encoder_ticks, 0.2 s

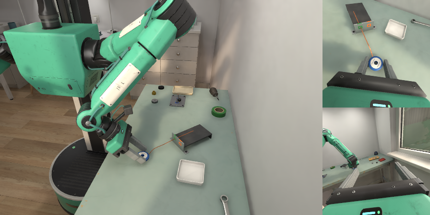R joints 43 41 -23 130 -97 47 -4, 514 -82 258, 40 92 -7, 92 -40 2, 110. L joints -41 131 16 129 82 -88 -16, 405 470 22, -12 67 -73, 98 18 0, 45. Torso joints 477. Camera 874 627 521, -82 -16 -54, -18 98 -1
2532,2520,1784,3531,940,2586,2004,110,1581,3539,2232,3511,2978,1049,1860,45,477

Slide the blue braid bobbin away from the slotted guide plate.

2532,2520,1784,3531,940,2586,2003,110,1552,3570,2267,3483,3007,1054,1867,43,477
